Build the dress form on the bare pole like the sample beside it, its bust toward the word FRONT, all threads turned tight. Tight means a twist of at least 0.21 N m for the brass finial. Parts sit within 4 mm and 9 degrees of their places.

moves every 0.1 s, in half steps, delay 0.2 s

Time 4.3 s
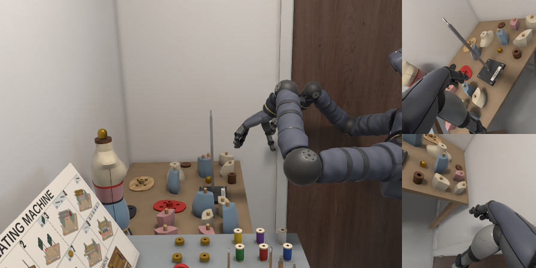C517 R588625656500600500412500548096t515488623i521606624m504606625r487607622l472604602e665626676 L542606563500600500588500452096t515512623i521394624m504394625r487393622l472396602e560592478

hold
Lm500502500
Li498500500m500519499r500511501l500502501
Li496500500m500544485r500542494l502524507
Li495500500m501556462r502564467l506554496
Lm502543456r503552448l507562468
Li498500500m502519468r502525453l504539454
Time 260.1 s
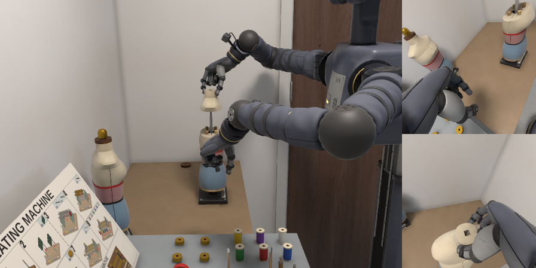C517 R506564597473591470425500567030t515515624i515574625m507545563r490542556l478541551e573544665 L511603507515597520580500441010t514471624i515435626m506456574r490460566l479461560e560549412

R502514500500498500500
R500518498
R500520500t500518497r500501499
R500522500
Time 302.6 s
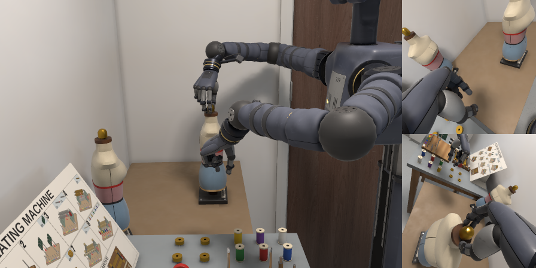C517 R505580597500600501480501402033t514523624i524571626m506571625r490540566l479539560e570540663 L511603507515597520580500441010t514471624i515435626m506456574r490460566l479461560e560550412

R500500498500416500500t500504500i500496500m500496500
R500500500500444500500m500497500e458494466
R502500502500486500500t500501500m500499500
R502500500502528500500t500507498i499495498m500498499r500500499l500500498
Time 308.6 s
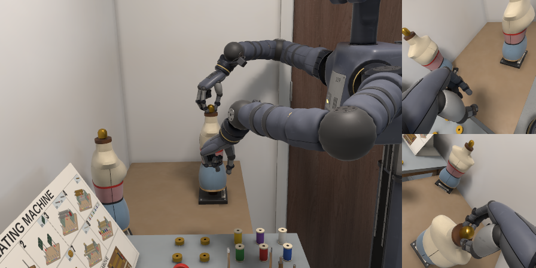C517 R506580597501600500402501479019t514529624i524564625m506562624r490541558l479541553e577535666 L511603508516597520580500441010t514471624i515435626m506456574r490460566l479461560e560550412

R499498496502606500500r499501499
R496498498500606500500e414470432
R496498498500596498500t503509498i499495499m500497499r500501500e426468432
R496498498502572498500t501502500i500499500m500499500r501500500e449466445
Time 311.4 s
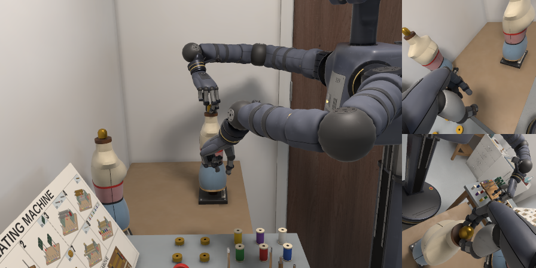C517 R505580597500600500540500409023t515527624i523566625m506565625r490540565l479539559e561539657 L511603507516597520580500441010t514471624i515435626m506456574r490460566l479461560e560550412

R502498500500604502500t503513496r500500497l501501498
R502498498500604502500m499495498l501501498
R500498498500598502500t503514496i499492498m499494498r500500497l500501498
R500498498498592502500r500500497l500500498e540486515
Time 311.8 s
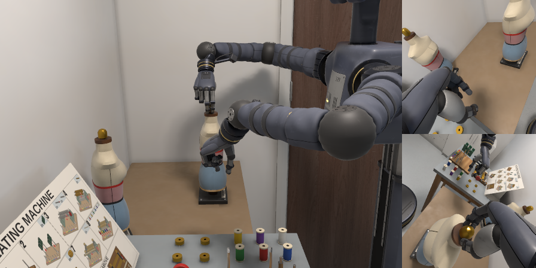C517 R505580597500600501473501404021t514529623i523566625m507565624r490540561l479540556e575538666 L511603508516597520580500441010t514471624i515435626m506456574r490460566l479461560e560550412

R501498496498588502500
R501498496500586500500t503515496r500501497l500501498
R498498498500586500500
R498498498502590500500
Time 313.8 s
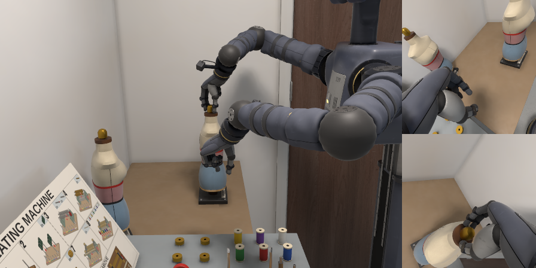C517 R505580597500600500448501585030t514524624i524569625m506569625r490541559l478540554e554522648 L511603507515597520580500441010t514471624i515435626m506456574r490460566l479461560e560550412

R502500502500414500500l501499503
R502500500500400500500r500500502
R502500500500398500500e581530561
R502500500498400502500l500500501
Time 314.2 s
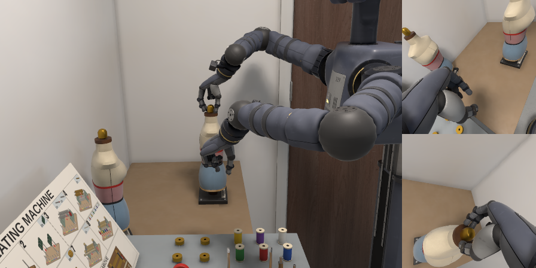C517 R505580597501600500412501548032t515523624i524570625m507570625r490541564l479539558e567526659 L511603507516597520580500441010t514471624i515435626m506456574r490460566l479461560e560550412

R500500500498404502500r500500501l500500501
R500498500498408500500
R500500500498412500500
R498500500498414502500e511508506
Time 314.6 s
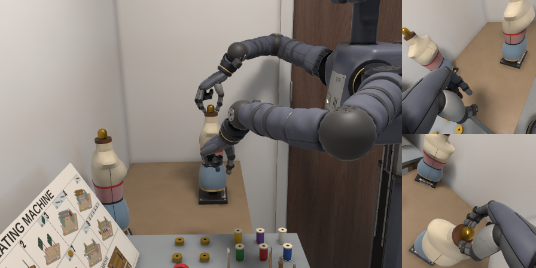C517 R506580597501600501403501475032t515523624i524570625m507570625r490540566l479539559e580533667 L511603507515597520580500441010t514471624i515435626m506456574r490460566l479461560e560550412

R498500502500416502500
R498498502500416500500e477516493
R500500500500410500500
R500502498500404500500t500502500i500498500m500498500
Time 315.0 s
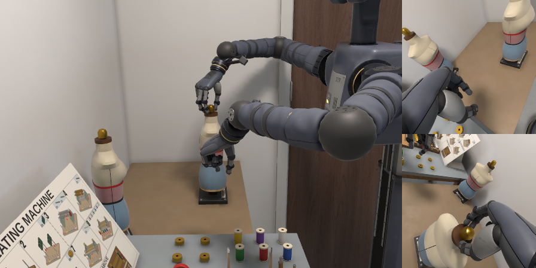C517 R505580597500600501437500422032t515523624i524571625m507570625r490541566l479539559e579535667 L511603507515597520580500441010t514471624i515435626m506456574r490460566l479461560e560550412

R500500500500402500500t500504500i500496500m500496500
R500500498500402500500
R500500498500420500500i500496500m500496500
R500500498500448500500t500503500i500496500m500497500
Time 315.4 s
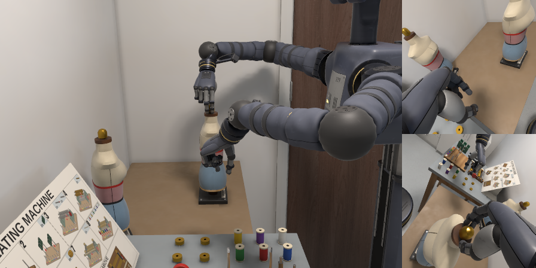C517 R505580597500600500504500400027t515526624i524568625m507568625r490541566l479539559e566538660 L511603507515597520580500441010t514471624i515435626m506456574r490460566l479461560e560550412

R502500500500488500500t500502500i500499500m500499500e491494493
R502500502500526500500t501508498i499497499m499497499r500500498l500500498
R502498502502562500500t501515496i499495498m499495498r500500497
R502500500502588500500t502515496i499494498m499494498l501500497
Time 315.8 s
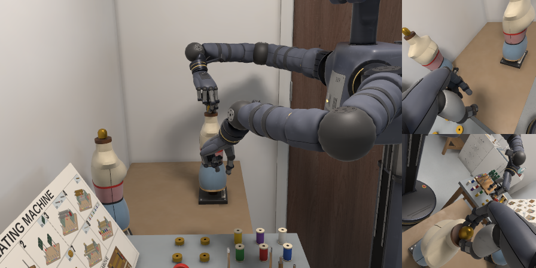C517 R505580597500600500530500405023t515527624i524565625m507565625r490541566l479539559e563538658 L511603507516597520580500441010t514471624i515435626m506456574r490460566l479461560e560550412

R502498500500598502500t503515496i499492498m500494498r500500497l501501497e572490540
R502498500500596502500m500494498r500500497
R500498498498592502500l500500498
R500498498498588500500i499492498r500500497l500500498
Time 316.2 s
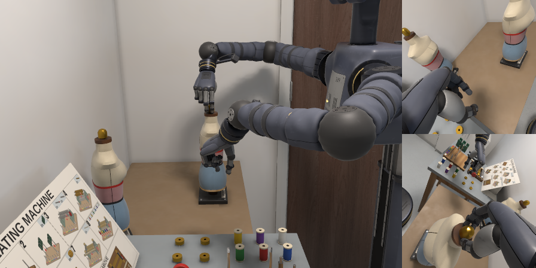C517 R505580597500600501466501406019t514530623i524565625m506563624r491540562l479539556e577536666 L511603508515597520580500441010t514471624i515435626m506456574r490460566l479461560e560550412

R500498498500584500500l500500498
R501498496502584500500
R501498496502586500500r499501497l500501498
R499498496502590500500e468472484
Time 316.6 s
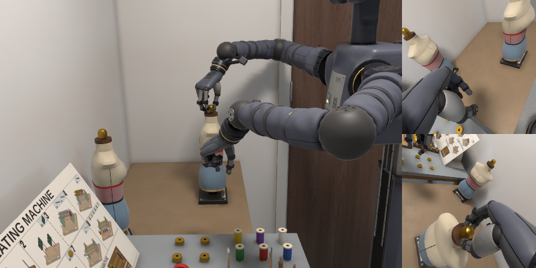C517 R506580597501600500416501446019t514529624i524564625m506563624r491540559l479540553e581535668 L511603508516597520580500441010t514471624i515435626m506456574r490460566l479461560e560550412

R498498498502594500500
R498498498502598500500
R496498498502602500500t504515496r500501499l500501499
R496498498502602500500e416464435
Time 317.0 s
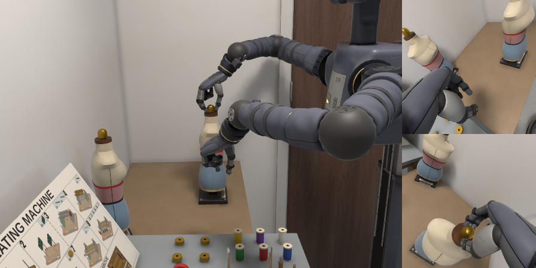C517 R506580597501600499401501512019t514529624i524564625m506563624r490541557l479541552e571530662 L511603508515597520580500441010t514471624i515435626m506456574r490460566l479461560e560550412

R496496498502600500500t504512497i499494499m500496499
R496496498504580501500t502505499i500498500m500498500e439474440
R496498498504552499500t500499500i500501500m500501500r500499501l500499501e463470455
R496498499502514498500t501498500i500502500m500502500
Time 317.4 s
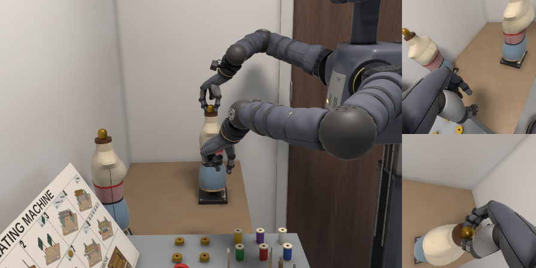C517 R506580597500600499434501575020t513529624i524564625m506563625r490542556l478542551e556524650 L511603507515597520580500441010t514471624i515435626m506456574r490460566l479461560e560550412

R498498500500476500500t501497500i500504500m500503500
R500498500500438500500t501497500i500504500m500503500e541506540
R500498502500412500500
R502500502500402500500m500502499
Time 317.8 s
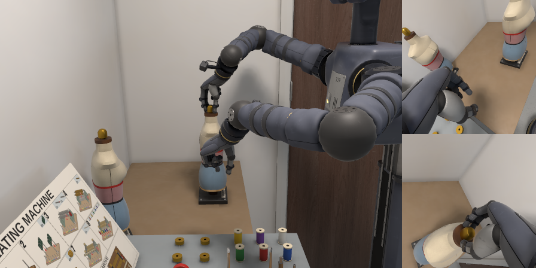C517 R505580597500600499434500575026t513526624i524567625m506566625r490541557l478541552e559522652 L511603507516597520580500441010t514471624i515435626m506456574r490460566l479461560e560550412

R502500502500400500500t501499500m500502500r500500502l501500502
R500500500500400500500i500501500m500502500r500500503
R500500500500402500500m500502500r500499503l501499505
R500500502500408500500t501499500i500502500m500502500r500501504
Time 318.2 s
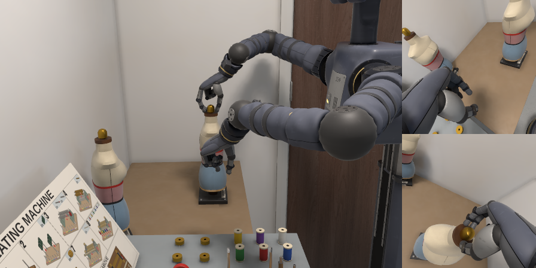C517 R505580597501600500401501511030t513524624i524569625m506569625r490541558l478541553e575530664 L511603507515597520580500441010t514471624i515435626m506456574r490460566l479461560e560550412

R500500502500412502500r500500504l500500503
R500500500498414500500l500500502
R498500502498416500500r500500502l500500502
R498500500500416500500r500500502
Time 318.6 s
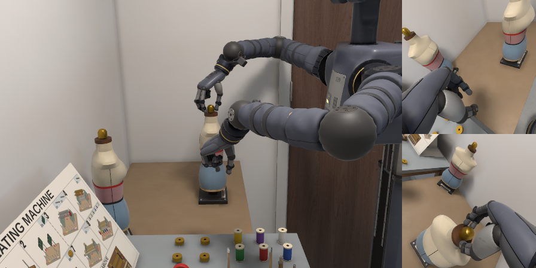C517 R506580597500600501416501445033t514523624i524571625m506571625r490541563l479540557e581535668 L511603507515597520580500441010t514471624i515435626m506456574r490460566l479461560e560550412

R500500500500408500500e460520485
R500500500500402500500t500503500i500497500m500497500r500499502l500499501
R500502500500398500500t500504500i500496500m500496500
R500500498500402500500i500496500
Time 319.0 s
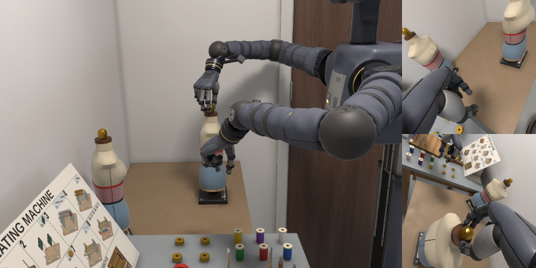C517 R506580597500600501468501405033t515523624i524571625m506571625r490541565l478540559e573538665 L511603507515597520580500441010t514471624i515435626m506456574r490460566l479461560e560550412

R500500498498422500500t500503500i500496500m500496500e444498463
R500500498500450500500t500503500i500496500
R502498500502492500500t501502500i500499500m501500500
R502498500500530500500t501508498i499498499m500498499r500501498l501501498
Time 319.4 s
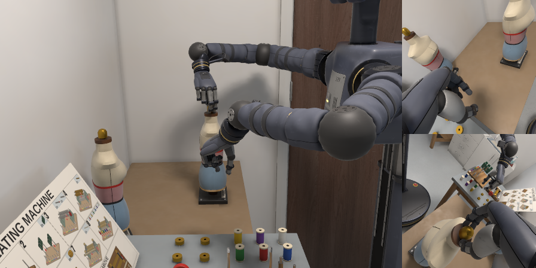C517 R505580597500600500531500405024t515527624i524566625m506566625r490540566l478539559e561539657 L511603507516597520580500441010t514471624i515435626m506456574r490460566l479461560e560550412

R502500502500566502500t501514496i499496498m500496498r500500497
R500500502500590500500i499495498l501501497e565494541
R502498500500600500500t502513497i499494499r500500497
R502498498500600502500i499493498m500496498r500500497l500500498
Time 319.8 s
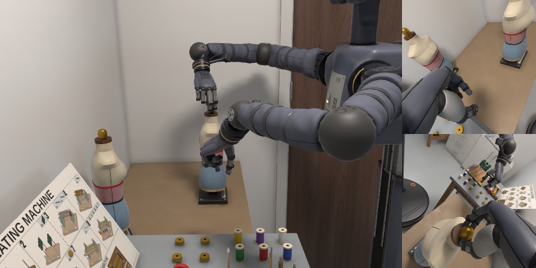C517 R505580597500600500501500400021t514529623i524566625m506564624r490540564l479540558e570539663 L511603508516597520580500441010t514471624i515435626m506456574r490460566l479461560e560550412

R500498498500594502500t503511498m500496499r500500497l500500498
R500498498500588500500t503513496i499493498r500500497l500500498
R500498498500584500500t504513496r500500497l500501498
R498498498500584500500t504516495i499491498m500494498l500501498e498484498
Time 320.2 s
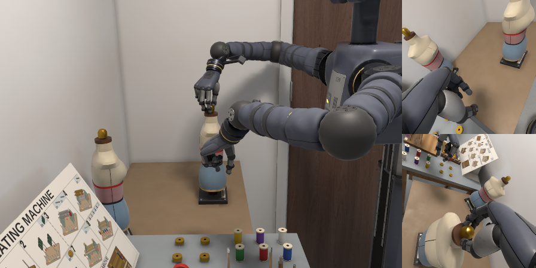C517 R506580597500600501434501424021t513529624i524565625m506564624r490540561l479540555e581537668 L511603507516597520580500441010t514471624i515435626m506456574r490460566l479461560e560550412

R498498498500586500500t504515496r500501497l500501498
R499498496500592500500
R498498498500596500500e444472468
R498498498500600498500r499501499l500501499
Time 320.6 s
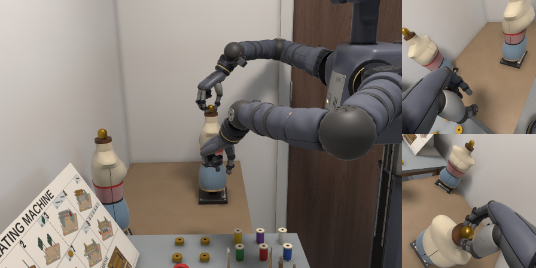C517 R506580597500600500402500479020t514529624i524565625m506563624r490541558l478541552e577534666 L511603508515597520580500441010t514471624i515435626m506456574r490460566l479461560e560550412

R498498498502602498500
R496498498502604498500t505516495r500502499e414468434
R496498498502598498500t504512497i499495499m500496499r500501500
R498496498502576498500t502503500i500499500m500499500r500499500e447464443
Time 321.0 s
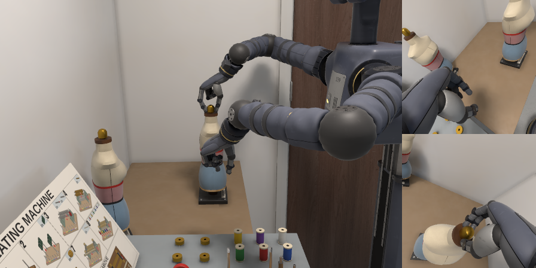C517 R506580597500600499414501551020t512529624i524564625m506563624r490542556l478542551e561528656 L511603508515597520580500441010t514471624i515435626m506456574r490460566l479461560e560550412

R498496498502550498500t501499500i500501500m500501500e471458458
R498498500502526498500t502498500i500503500m500502500r500499500
Rt502497500i500504500m500503500
Rt501497500i500504500m500503499
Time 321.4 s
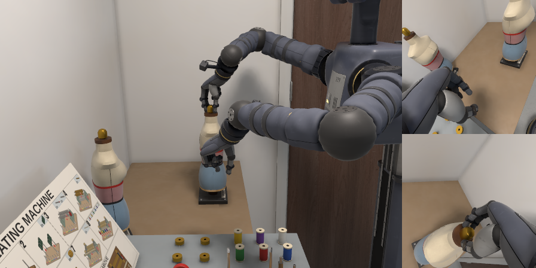C517 R505580597499600499448500586023t511527624i524564625m506565625r490541556l478542551e554522647 L511603507516597520580500441010t514471624i515435626m506456574r490460566l479461560e560550412

hold
Rt501498500i500502500m500502500r500500503l501498502
Rm500502501r500499504l500499503
R500500500500490500500t502499500i499502500m500502501r500501505l501498505
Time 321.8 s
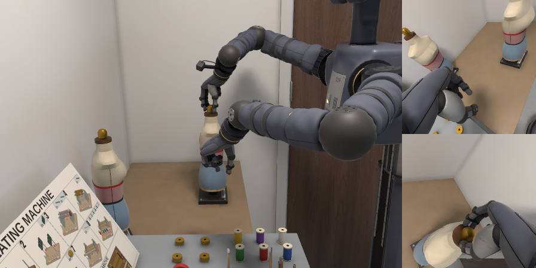C517 R505580597500600500450500586030t513524624i524569625m506568624r490541556l478542551e554522646 L511603507515597520580500441010t514471624i515435626m506456574r490460566l479461560e560550412

R500500500500472500500r500500505l500499503
R502498500500444500500r500500504e538502537
R502500500500418500500r500499503l500500502
R502500502500404500500r500500502
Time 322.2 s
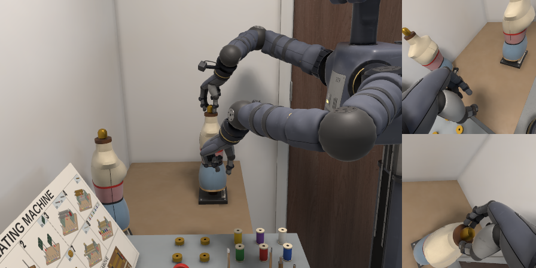C517 R505580597501600500437500578033t515523624i524571625m506570625r490541562l478540556e558522651 L511603507516597520580500441010t514471624i515435626m506456574r490460566l479461560e560550412

R502500502498398500500r500500502e583532563
R500500500498400500500l500500502
R500498500498404502500
R500498500498408502500
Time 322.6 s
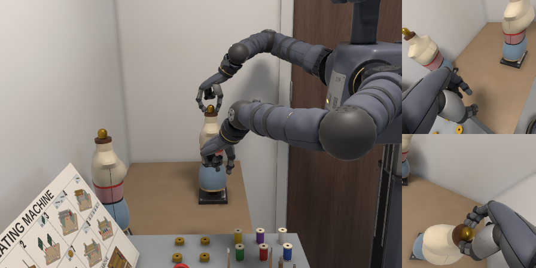C517 R506580597501600500401501516033t515523624i523571625m506570625r490540565l478540558e574528663 L511603507516597520580500441010t514471624i515435626m506456574r490460566l479461560e560550412

R500500500500412502500l501499501
R500500500500416500500
R498500500498416500500e498506500
R498500502498416500500
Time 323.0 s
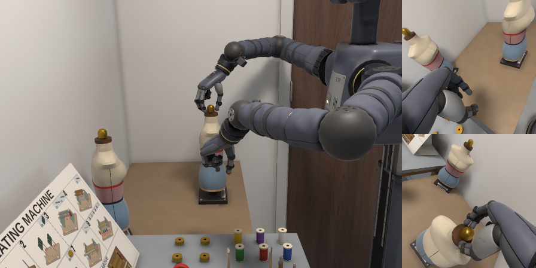C517 R506580597500600501413501450033t515523624i523571625m506570625r490540566l479539560e581534668 L511603507515597520580500441010t514471624i515435626m506456574r490460566l479461560e560550412

R500498502500412500500e465518487
R500500500500406500500
R500502498500402500500
R500500498500400500500
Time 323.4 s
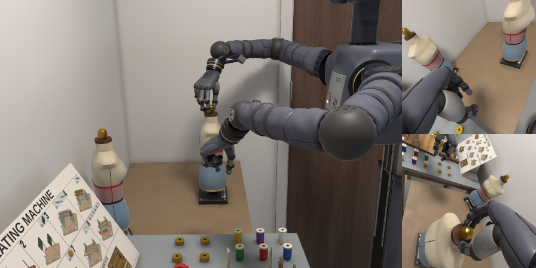C517 R506580597501600501461501408033t515523624i523571625m506570625r490540566l479539560e574537665 L511603507515597520580500441010t514471624i515435626m506456574r490460566l479461560e560550412

R500500498500398500500e428498452
R500500500500398500500
R500498500500412500500e436490447
R500500500500436500500
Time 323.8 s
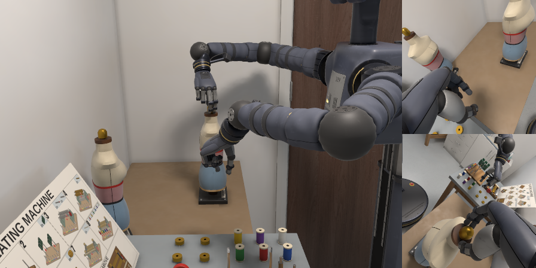C517 R506580597500600500535500407033t515523624i523571625m506570625r490540566l479539560e559537655 L511603507515597520580500441010t514471624i515435626m506456574r490460566l479461560e560550412

R500500500500462500500
R502502500502484500500
hold
hold
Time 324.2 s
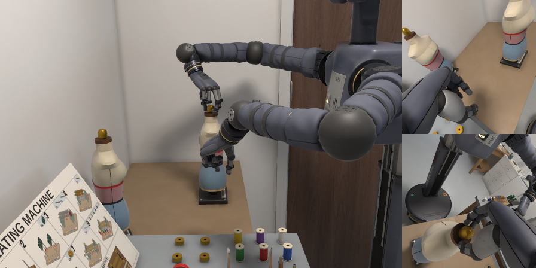C517 R505580597500600499570499429033t515523624i523571625m506570625r490540566l479539560e553537649 L511603507515597520580500441010t514471624i515435626m506456574r490460566l479461560e560550412

R500498500500500500500t500504500i500496500m500496500
hold
Rt500504500m500496500
R500500500t500503500i500497500m500495500
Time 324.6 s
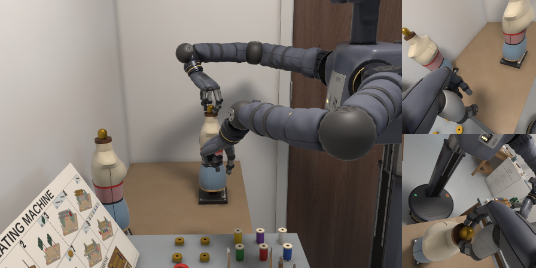C517 R506580597500600500571500430027t515525624i523568625m506567625r490540566l479539560e553536649 L511603507516597520580500441010t514471624i515435626m506456574r490460566l479461560e560550412

Rt500503500i500497500
Rt500501500i500496500m499500500
Rt501507498i500498499m500497498l500500499
Rt502523492i499490497m499489495r500500497l500500498
Rt503530489i498487496m500486494l501500497
Rt503528490i498487496r500500497
R500498500500510500500i498486496m500486495r500500497l501501497
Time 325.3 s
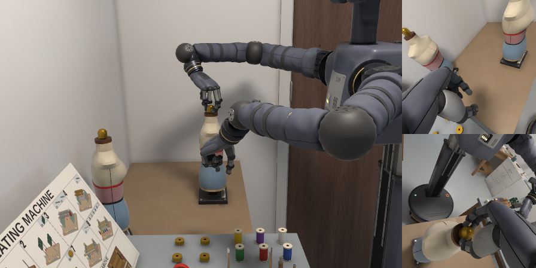C517 R505580597500600500571500429020t515529623i524565625m506564624r490540565l479539558e553537649 L511603507516597520580500441010t514471624i515435626m506456574r490460566l479461560e560550412

R502498500500528500500t503527489r500500497e522494519
R502500500500556502500m499486494r500500497l500500498
R500500500500584502500t505532487i497484495m499484493r500500497l500500498
R500500500500600500500t506535484i497482494m498482492l500500498e575498556
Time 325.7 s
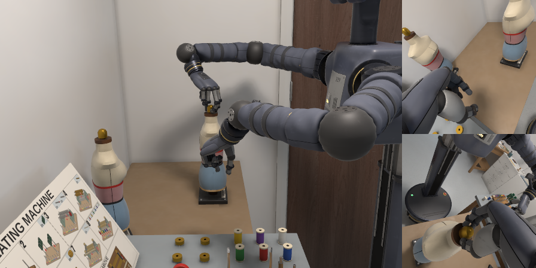C517 R505580597500600500559500420019t514530624i524565625m507564625r490540561l480540555e557536653 L511603507516597520580500441010t514471624i515435626m506456574r490460566l479461560e560550412

R502498500500606500500t508538481i496480492m498480490r500501497l500501498
R500498498500606500500t509538481l500501498
R498498498498600502500t511537481
R498498498498594502500t511538481m501482491r499501499l500501499e551492523
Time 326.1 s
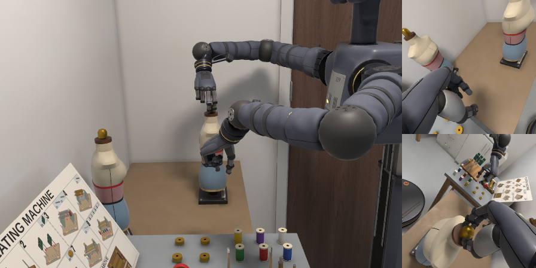C517 R506580597500600501488501401017t511531623i524564625m504562625r491541558l479540553e573536664 L511603507515597520580500441010t514471624i515435626m506456574r490460566l479461560e560550412

R498498498500588502500
R496498498500584500500
R496498498500586500500t511538481m502483491r500501499l500501499
R496498498500586500500e489482493
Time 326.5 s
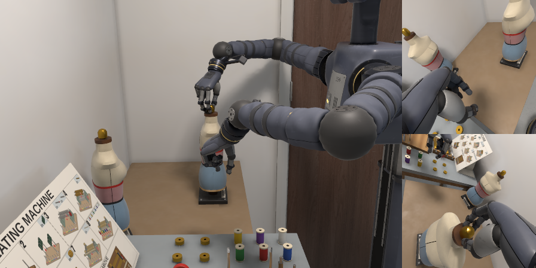C517 R506580597500600501428501431017t511531623i523564625m503561625r490542557l478541551e581534668 L511603508515597520580500441010t514471624i515435626m506456574r490460566l479461560e560550412

R496498498500588500500
R496498498500598500500e447484473
R496498498502606500500
R496498498502610500500
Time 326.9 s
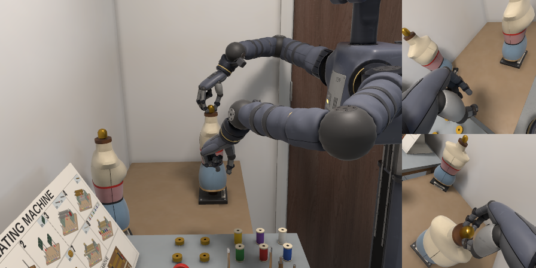C517 R506580597501600499401501488017t511531623i523564625m504561625r490542556l478542551e576531665 L511603508515597520580500441010t514471624i515435626m506456574r490460566l479461560e560550412

R494498499502610498500t513538481i497480492r500501500e412454430
R496498499502610498500
R496496499502606498500e430450420
R496496499502582498500t516538480e455440430
